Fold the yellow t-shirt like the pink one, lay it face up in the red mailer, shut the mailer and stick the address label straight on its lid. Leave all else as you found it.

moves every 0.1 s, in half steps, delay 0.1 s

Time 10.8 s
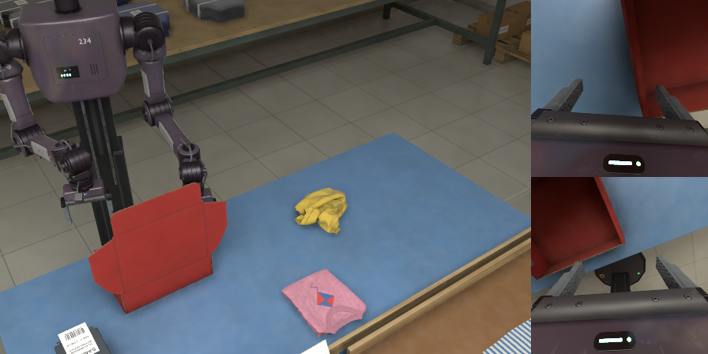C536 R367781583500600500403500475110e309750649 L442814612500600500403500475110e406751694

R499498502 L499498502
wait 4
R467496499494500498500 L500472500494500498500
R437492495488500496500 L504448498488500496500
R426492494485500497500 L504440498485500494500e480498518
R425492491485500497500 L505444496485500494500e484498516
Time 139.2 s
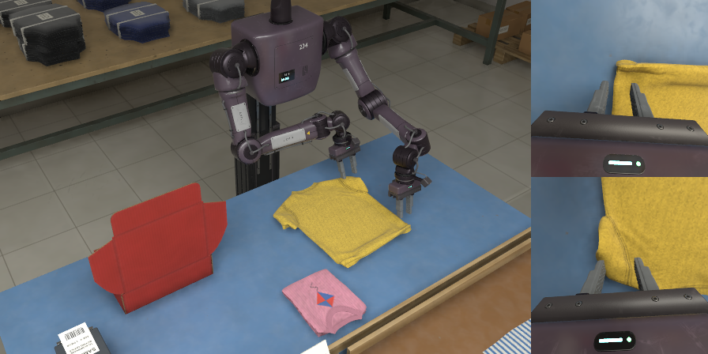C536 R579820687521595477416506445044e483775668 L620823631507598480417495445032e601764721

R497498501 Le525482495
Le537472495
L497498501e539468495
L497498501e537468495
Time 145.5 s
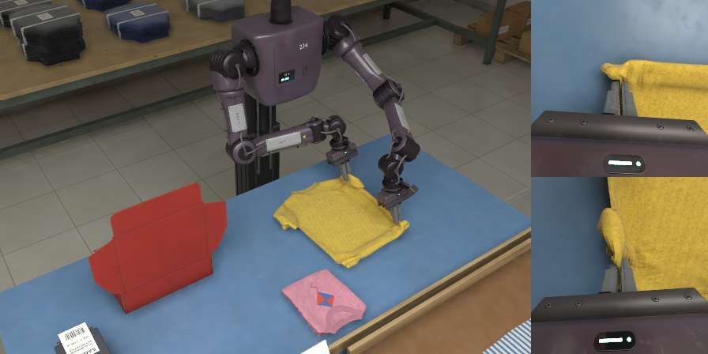C536 R577823684526594480417511446004e479776668 L613826627520597484416509446002e612749713

R474486485510500485500 L480488490505500482500e481490466
R470488483510500485500 L480488490505502482500
R472490484510500485500e434502529 L480490490506502483500
R471494486510500485500e436498537 L480492490505500484500
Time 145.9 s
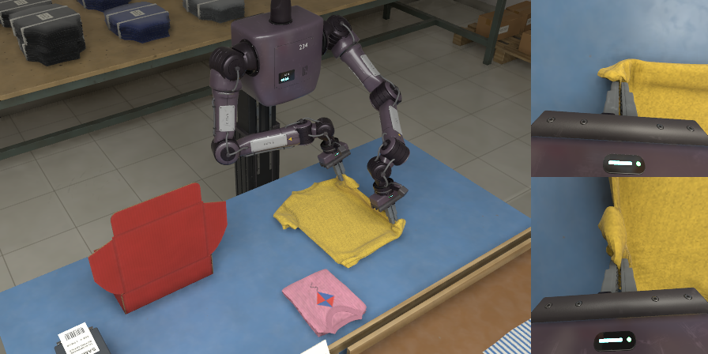C536 R572820681536592487419525447004e465777672 L609824624533594488418522447002e608748706

R472498484511500483500e437498557 L480496490506500483500
R474502485511500483500e444496576 L480500490506502483500
R474506485511500483500 L481502492505502482500
R475508486511500483500 L484504492505502482500
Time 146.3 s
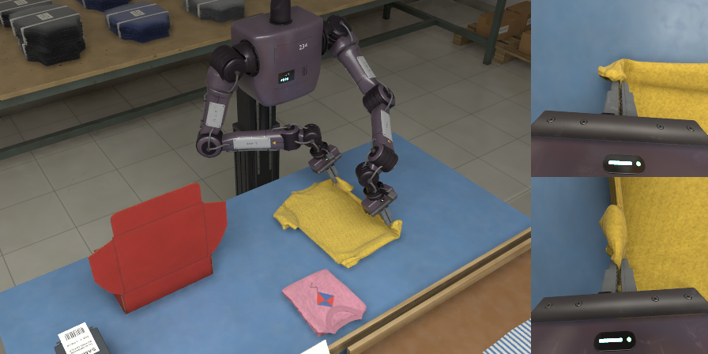C536 R566820677547588495423539450004e451777683 L605824621544589492421535449002e601747699

R477510488510500485500 L484506492506502483500
R480512487510500485500 L485506493506502483500
R482514488511500486500 L486508496505502484500
R482514491511498486500 L489508495504502486500
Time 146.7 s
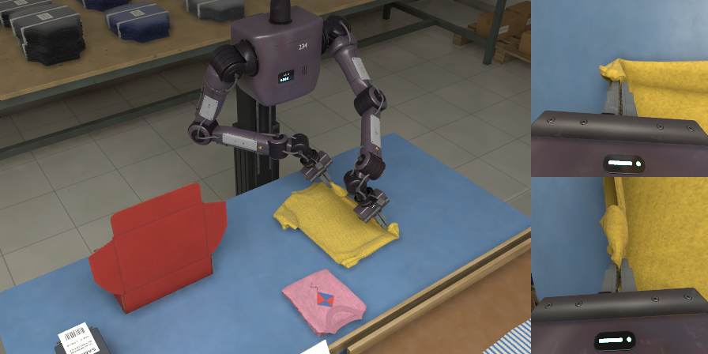C536 R561823673558582502428552453004e444774699 L602826619556583496426547452002e592746693

R485514493510498488500e508496524 L491508496507502485500
R487514494512498489500 L489508498507502485500
R489516495513498487500 L491508499504502486500
R491516496510498488500 L494508498504502486500
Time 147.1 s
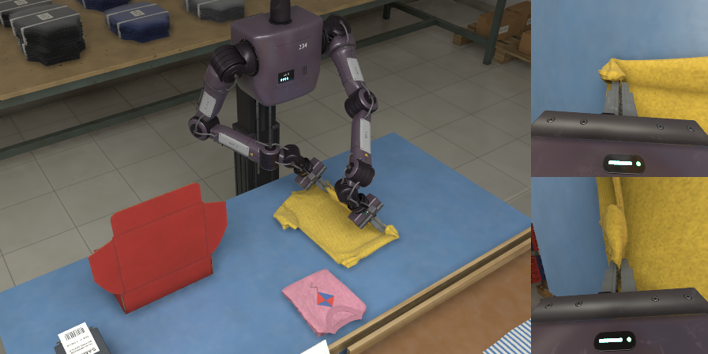C536 R558826671565575510434562457004e445772705 L599828618565576499431557456002e583745689

R496510499505498492500 L497504501
R499502502
hold
hold
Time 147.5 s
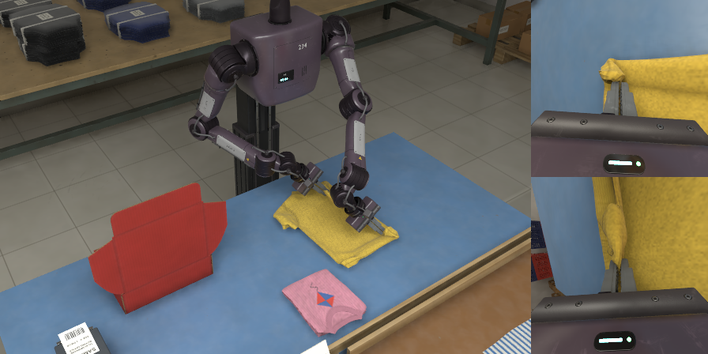C536 R556828671569571513438567459004e444773704 L599829617568573499434561457002e579744687

hold
hold
R502498504
hold
hold
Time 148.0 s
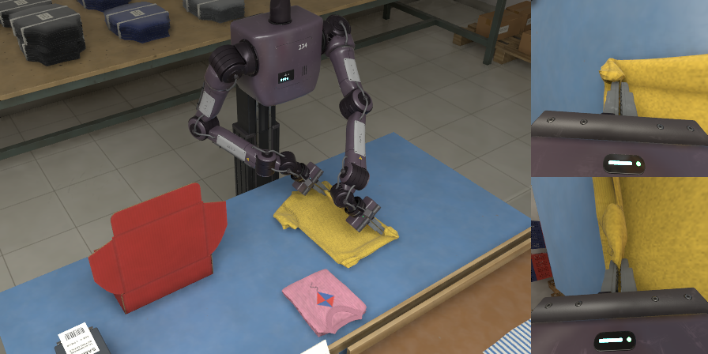C536 R557828671569572513438567459004e444773704 L599829617568573499434561457002e579744687

hold
hold
hold
R499502502 L496500499
L492500497
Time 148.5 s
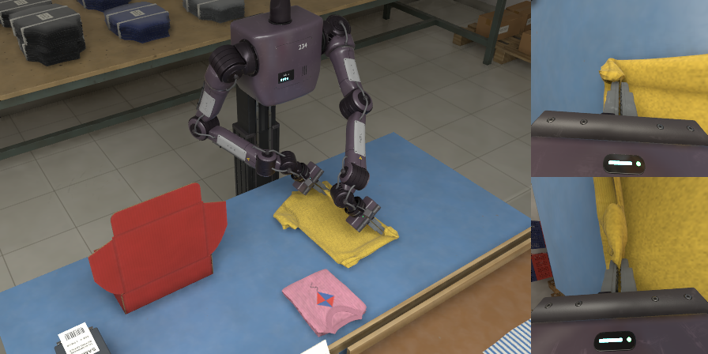C536 R557828671569572513438567459004e444773704 L599829617568573499434561457002e579744687

R499502502 L491498496
R499502502 L492500497
R499502502
L498498503
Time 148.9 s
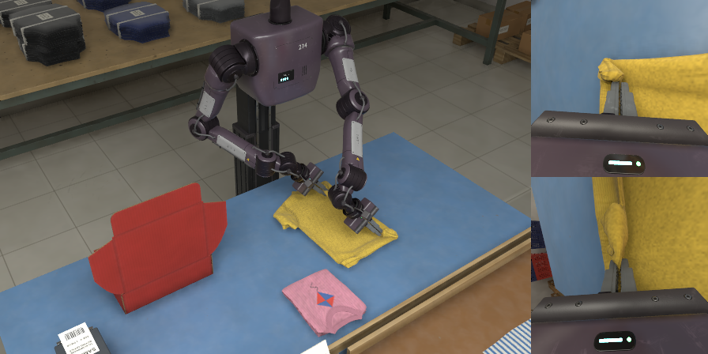C536 R557828671569572513438567459004e444773704 L597830616568573499434561457002e576744686

hold
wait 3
L502498504
hold
hold
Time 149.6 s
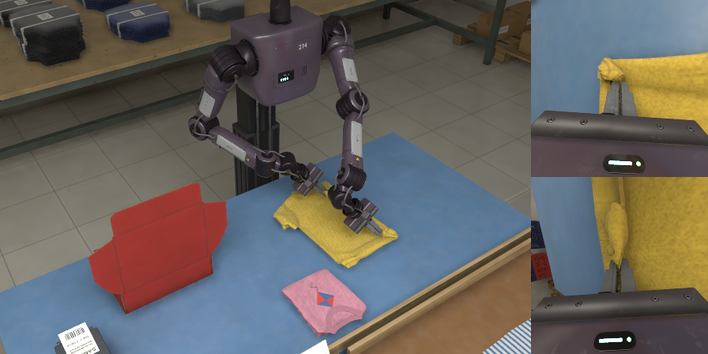C536 R557829671569572513438567459004e444773704 L597830616568573499434561457002e576744686

L501498503
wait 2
R501498503500500500510 L501498503500500500510
R501498503500500500505 L501498503500500500506
L499496504
hold
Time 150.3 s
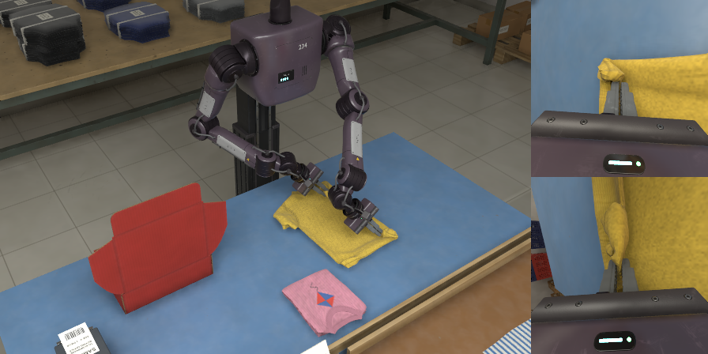C536 R557828671569572513438567459014e444773704 L597830616568573499434561457002e576744686

hold
hold
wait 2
R501498503500500500508 L501498503500500500506
R501496503 L501496503
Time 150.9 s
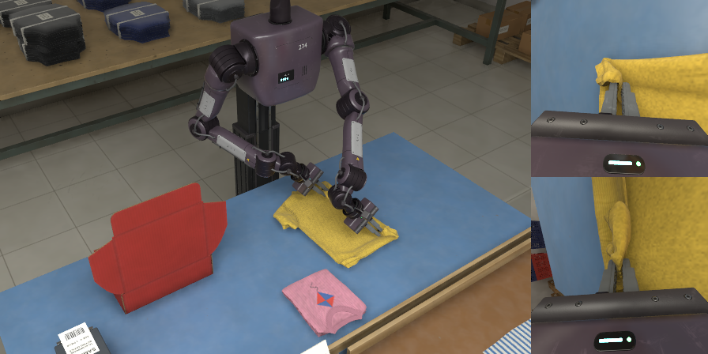C536 R557828671569572513438567459009e444773704 L597830616568573499434561457007e576744686

R501494503500500500516 L501494503500500500513
R499494502 L501494503
R497492501 L498492503
R496488499 L493488500e505504503
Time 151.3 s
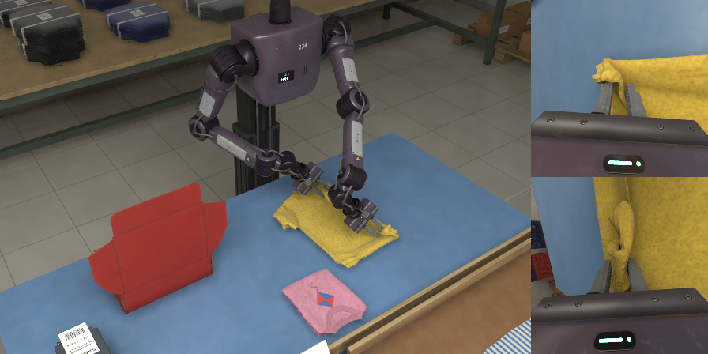C536 R557827671569571514438567460025e444773704 L597829616568573500434561457020e576744686

R489482498 L485482497e502506504
R483476496 L479478496e496502499
R480472494 L473474494e491498496
R475470491 L470472495e491500499
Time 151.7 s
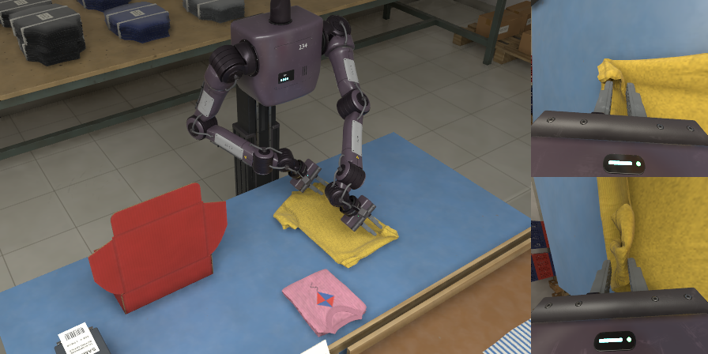C536 R554823670569571513438567460025e443772704 L593825615568573500434561457020e576745687

R473472490 L473472497e496504502
R474474488 L480474501
R474478485495502504500 L488476507497500505500
R474482481489502510500 L492480512492500512500
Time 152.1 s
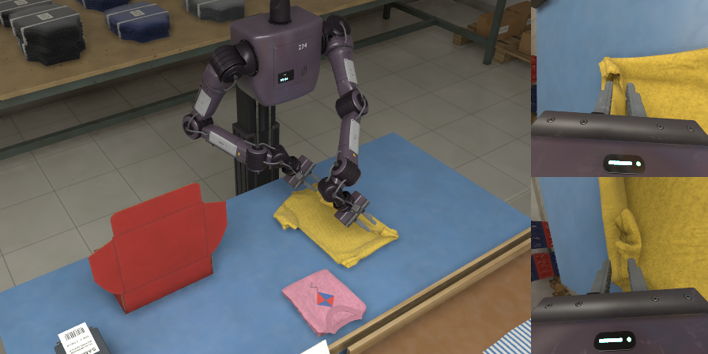C536 R548817667568572513438567459025e439771703 L588819614568574499433561457020e575745687

R475484476486502515500 L495482518487500516500
R475486472485502516500 L499482523487500516500
R474486466483502515500 L503482528487500516500
R474486459484502514500 L506482530486500517500
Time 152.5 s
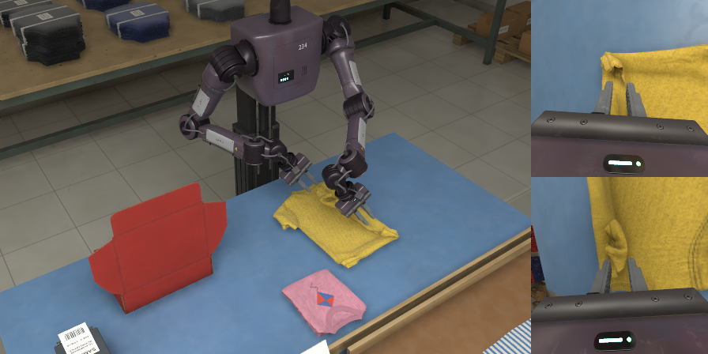C536 R542814660560580504430555454025e437770701 L587815617559581492427549452020e583752694

R474486455484502514500 L511482538486500517500e524550566
R475486450483502515500 L515482543487500516500e518552576
R475486446483502515500 L519482548487500516500e511548579
R475488443486502515500 L520482554486500517500e506544583
